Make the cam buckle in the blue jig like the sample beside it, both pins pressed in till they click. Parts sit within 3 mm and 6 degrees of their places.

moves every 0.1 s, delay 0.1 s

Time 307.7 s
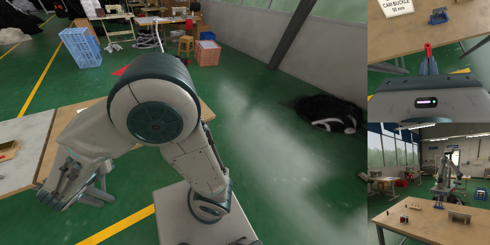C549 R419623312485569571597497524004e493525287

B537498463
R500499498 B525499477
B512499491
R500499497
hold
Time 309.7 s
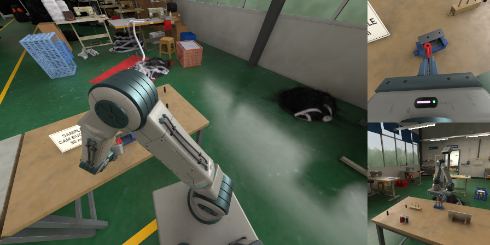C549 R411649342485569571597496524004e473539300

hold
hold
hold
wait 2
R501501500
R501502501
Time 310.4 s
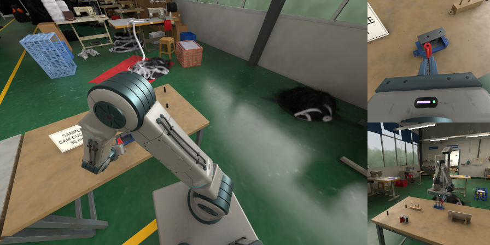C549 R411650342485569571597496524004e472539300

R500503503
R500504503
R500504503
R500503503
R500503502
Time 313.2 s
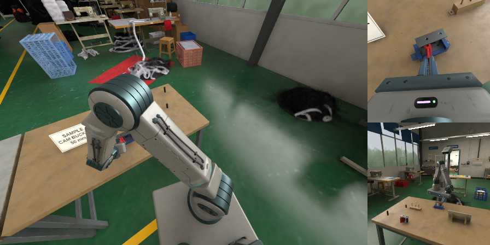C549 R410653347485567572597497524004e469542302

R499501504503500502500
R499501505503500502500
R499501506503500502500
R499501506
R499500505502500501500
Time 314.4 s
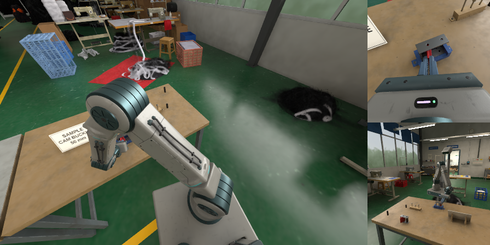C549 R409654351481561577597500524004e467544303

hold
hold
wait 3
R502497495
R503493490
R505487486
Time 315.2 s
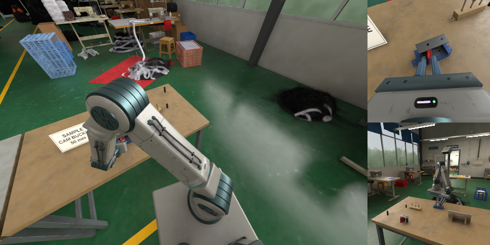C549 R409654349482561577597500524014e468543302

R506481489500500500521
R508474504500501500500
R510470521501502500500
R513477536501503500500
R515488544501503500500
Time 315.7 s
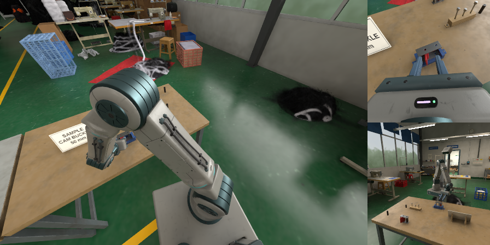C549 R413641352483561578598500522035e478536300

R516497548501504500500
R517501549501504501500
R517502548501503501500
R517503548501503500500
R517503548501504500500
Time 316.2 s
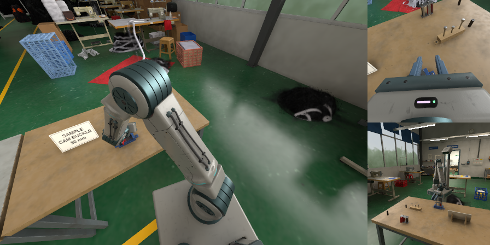C549 R423640378488559580599500515035e480537310

R516503548501504500500
R517501547501504500500
R516500545501503501500
R513499537501502501500
R509498527501502500500
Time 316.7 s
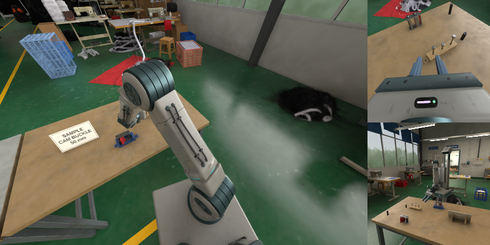C549 R431641403493558581600500509035e481542319

R505498514
R502499505
hold
hold
hold
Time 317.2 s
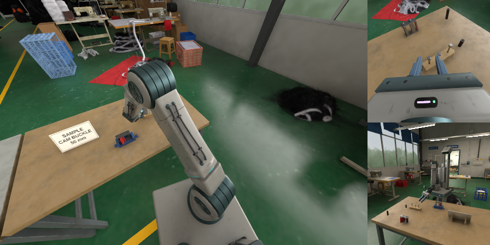C549 R433641409494557582600500507035e481542321

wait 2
R500504504500500500492
R500509508
R499511511
R499510512
R500509510
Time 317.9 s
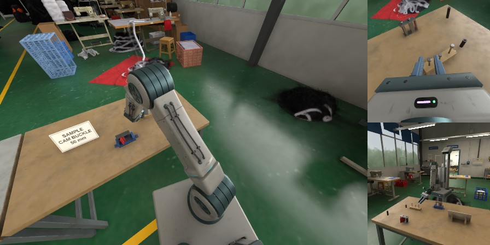C549 R433645413494558582600500507027e479546325

R500506508
R500503504
hold
R500500500
R500500500500500500474
hold
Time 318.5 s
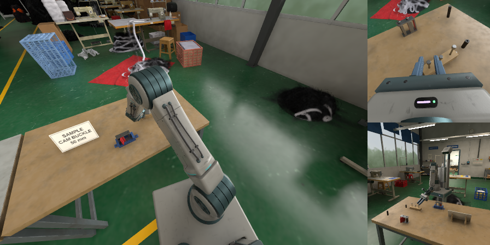C549 R433647415494558582600500507027e479548326

hold
hold
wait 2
R500493500
R499486499
R498478496
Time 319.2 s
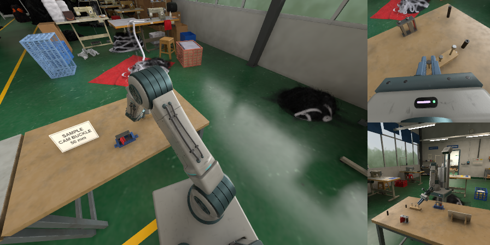C549 R433645415494557582600500507012e480546325

R495476490500499500500
R489480476500498500500
R483487463500497500500
R479488456500496500500
R479486456500496500500
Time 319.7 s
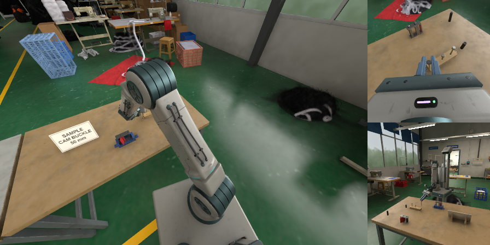C549 R427635403491557581599500511012e482539315

R480484456500496500500
R479484456500496500500
R479486456500496500500
R479490456500496500500
R479495456500496500500
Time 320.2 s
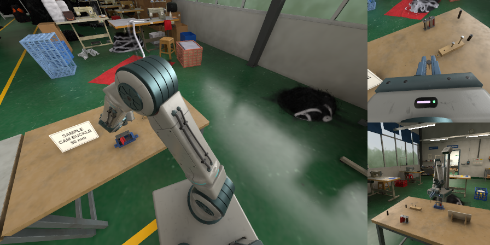C549 R416627379485557581598500519012e483533304

R481499459500496500500
R485501468500497500500
R490502479500498500500
R494502489
R498501495
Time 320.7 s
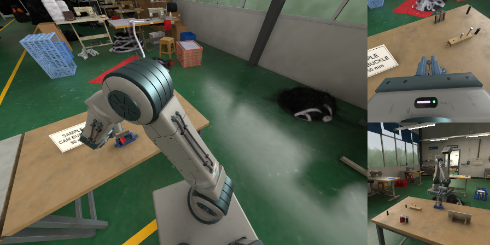C549 R407627362480557580597500524012e481533299

hold
hold
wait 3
R500500500
R500501498
R500503497
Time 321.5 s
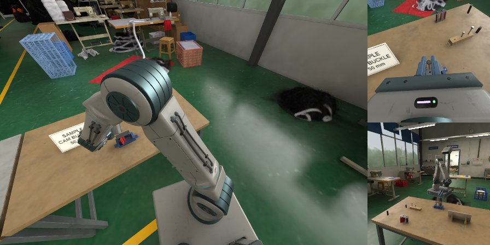C549 R407627361480557580597500524012e481533299

R501503496
R501503497
R500503498
R500504499
R500504499
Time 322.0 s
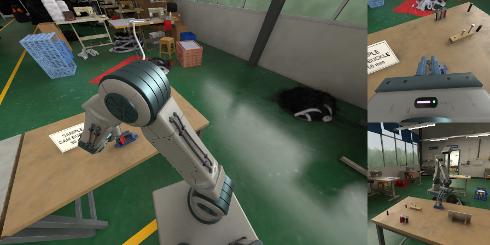C549 R407629359480557580597500524012e480534299

R501504500
R501504500
R500505500
R499505500
R499505501
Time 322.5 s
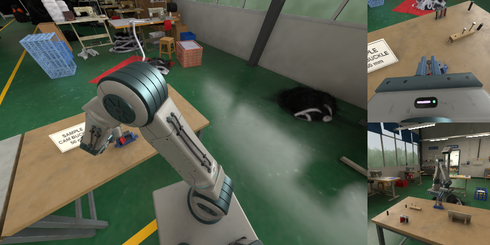C549 R407632359480557580597500524012e479535300

R500505501
R500504501
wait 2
R500500500
hold
R500503500
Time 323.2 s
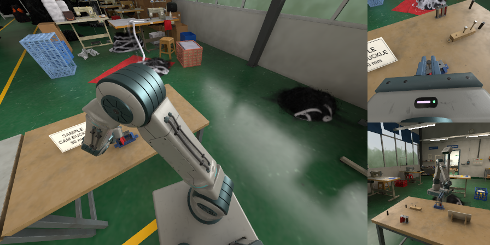C549 R407633360480557580597500524012e478536300

R500507500
R500513500
R500517500
R500519500
R500520501
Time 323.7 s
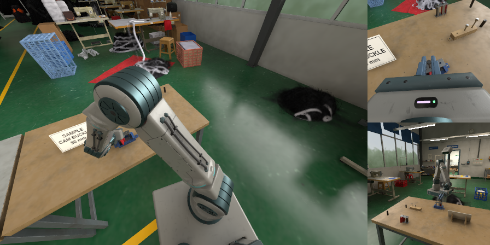C549 R407638360480556580597500524012e474538302

R500522501
R500519501
R500515501
R500513501
R500510501
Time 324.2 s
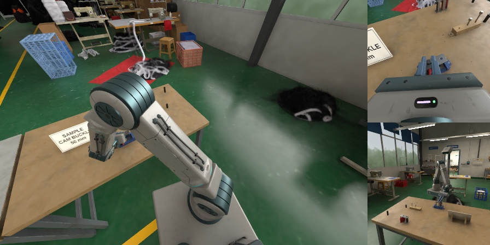C549 R407645359480556580597500524012e470542303

hold
hold
hold
R500504501
R500501501498500499512
R500500501
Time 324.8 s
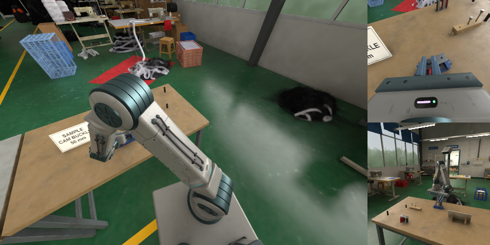C549 R407645359480557580597500524013e470541303

hold
hold
hold
hold
R501493501
R502485504500500500510
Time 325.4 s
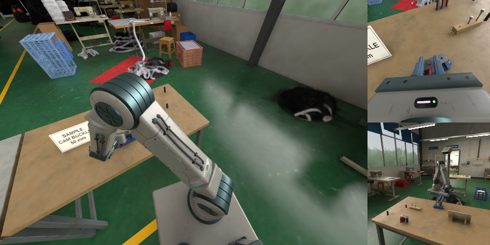C549 R407645360480558579597500524024e471541303

R507479517501500500500
R513477532501501500500
R517480542501502500500
R519485547
R520495550502502501500
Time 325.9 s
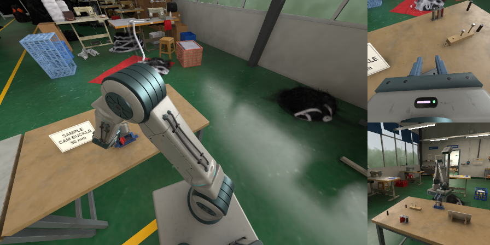C549 R413635374482556581597499523034e479536306

R521502551503502501500
R521507551502502500500
R521508550502502500500
R521507551502502501500
R520507551502502501500
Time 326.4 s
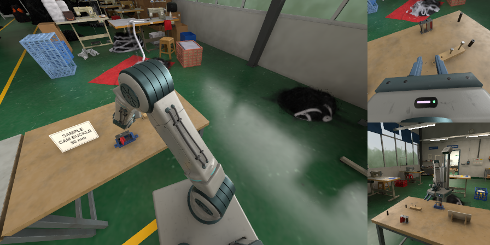C549 R424637402485553583598499519034e480541318

R521508550502502501500
R521508550502502500500
R521508550502502500500
R520508550502502501500
R521507551502502501500
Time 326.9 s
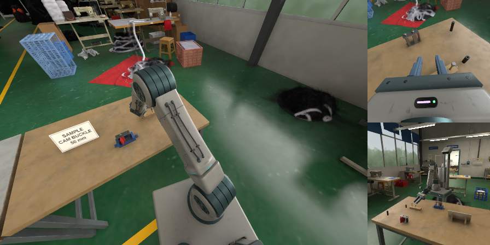C549 R435641429488550586599499515034e482550332

R521507551502502500500
R520508550502502500500
R520508550502502501500
R520507551503502501500
R520506551503502501500
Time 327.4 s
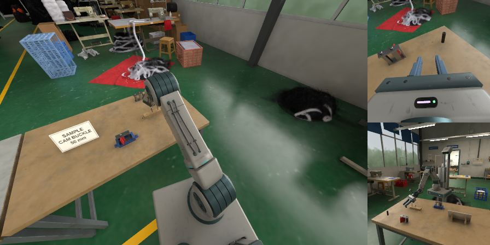C549 R447645457491547588599500510034e484564346

R520505550502502500500
R519504548
R515503540501501501500
R511501530502501501500
R506499516
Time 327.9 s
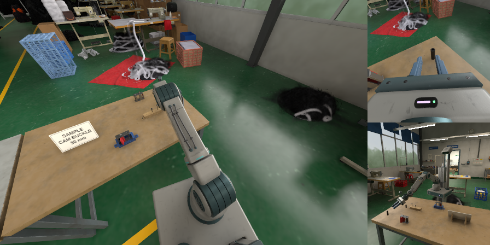C549 R457648482493545589600500507034e485581356

R501499506
hold
hold
R500500500
hold
hold
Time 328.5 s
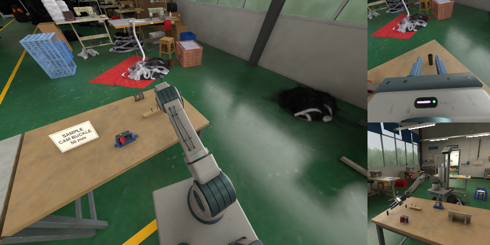C549 R458648485493544590600500507034e485582357

R501505503500500500496
R501511507
R501517511
R501519512
R501516512
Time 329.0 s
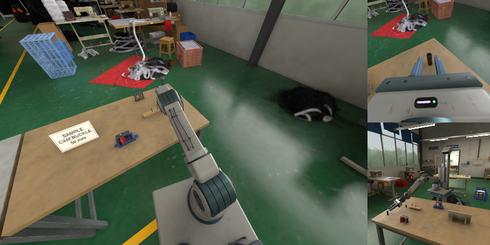C549 R458654489494544590600500507030e485590360

R500512511
R499508509
R500506507
R500503504
hold
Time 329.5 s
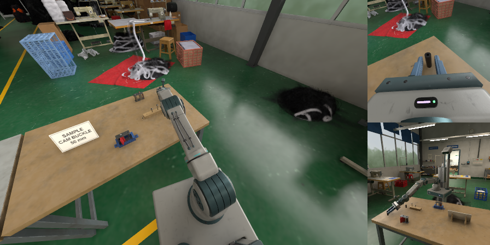C549 R458658493494544590600500507030e488599363

hold
R500500500500500500470
hold
hold
hold
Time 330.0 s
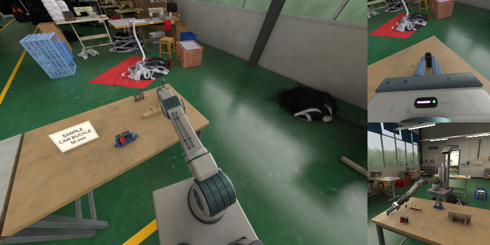C549 R458658493494544590600500507015e488599363

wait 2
R500492500
R499485497
R496481485500498500500e496468490
R493482472499497500500e494455485
R490483460498496499500e502447482
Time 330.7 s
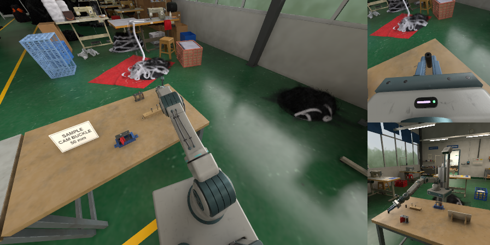C549 R456652487491544589600500510015e486587359

R488485453498495499500
R486486449499495500500
R485485448499494500500
R485487447498494500500
R486488447498495500500
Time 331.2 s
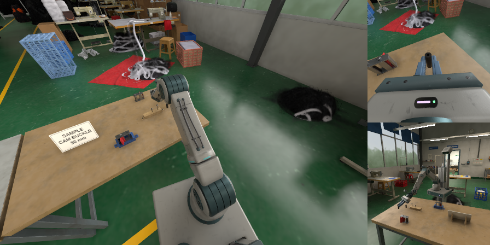C549 R449643460483546587598500520015e493562349

R485491447499495499500
R484493446499494499500
R485495446498494499500
R486496446498494499500
R485497446498494499500
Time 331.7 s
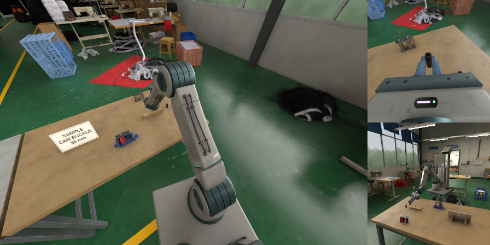C549 R441640431474548584595499530015e496547337

R485498447498494500500
R485498447499494500500
R485498446499494499500
R485498446499495499500
R485497446498495499500
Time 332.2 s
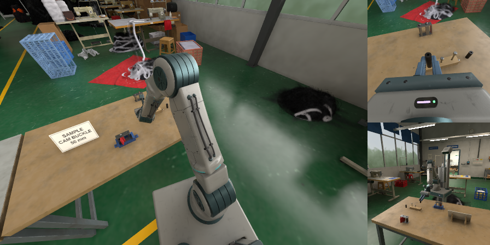C549 R433638402465550579591499541015e496538325

R486497447498494499500
R486497446499494500500
R485498446499494500500
R485498447498494499500
R485499447498494499500
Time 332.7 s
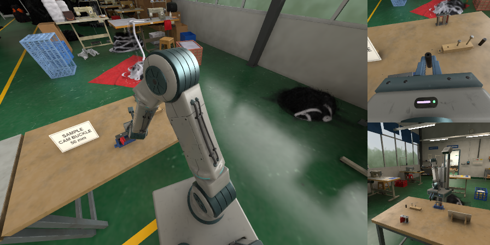C549 R425637372457552574586500551015e495532313

R486502448499494500500
R489515464500496500500
R494530484
R497534497499499500500
R498528502
